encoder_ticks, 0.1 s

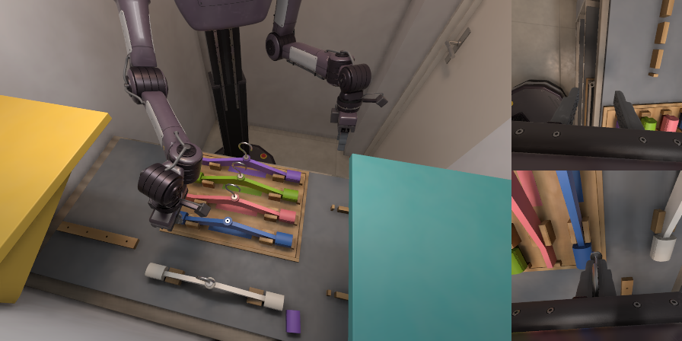R joints 34 9 -23 62 58 -105 74, 566 -274 990, -9 -15 -98, 89 -46 -1, 4. L joints -7 -7 17 114 -19 -90 63, 452 279 1002, 27 0 -96, 85 -47 24, 48. Torso joints 926. Base. Camera 853 -120 1595, -52 14 -84, 27 96 -1
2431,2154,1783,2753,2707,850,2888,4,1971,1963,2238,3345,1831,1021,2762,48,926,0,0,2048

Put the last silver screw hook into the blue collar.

2484,2109,1721,2715,2709,823,2946,0,1971,1962,2239,3346,1831,1021,2761,48,926,0,0,2048
